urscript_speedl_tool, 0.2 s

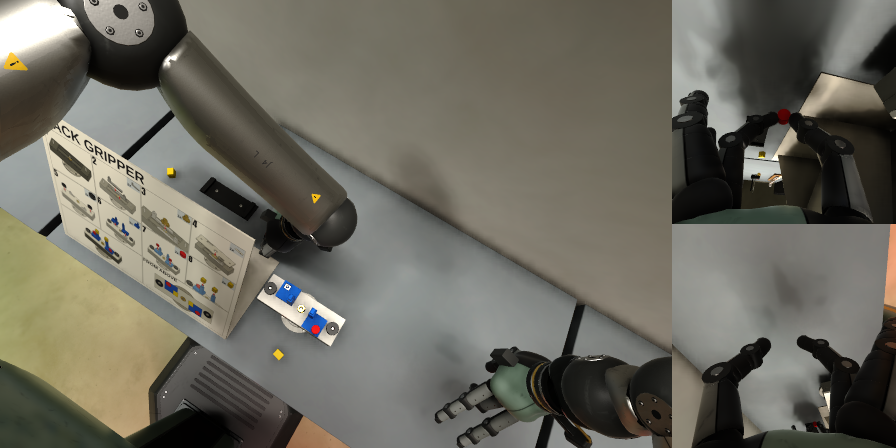R 321 579 -42, -1 100 0, -73 -1 -69, 30, tips 0 -25 145, 23 103 129, 0 23 147, -23 103 129. L -66 682 235, -37 91 18, -38 3 -93, 10, tips 0 14 146, 23 -87 141, 0 -14 147, -23 -89 139. Base. Camera 1582, 11 93 36, 99 -11 0

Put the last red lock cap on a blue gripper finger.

speedl(in_tool([0.000, 0.000, 0.000, 0.00, 0.00, 0.00]), a=5) # right
rq_move(195) # right
set_thumb([0.000, 0.000, 0.000]) # right
set_index([0.000, 0.000, 0.000]) # right
set_middle([0.000, 0.000, 0.000]) # right
set_ring([0.000, 0.000, 0.000]) # right
speedl(in_tool([0.094, -0.104, -0.068, -0.11, 0.54, -0.27]), a=5) # left
rq_move(255) # left
set_thumb([0.000, 0.000, 0.000]) # left
set_index([0.000, 0.000, 0.000]) # left
set_middle([0.000, 0.000, 0.000]) # left
set_ring([0.000, 0.000, -0.004]) # left
set_base([0.000, 0.000, 0.00])
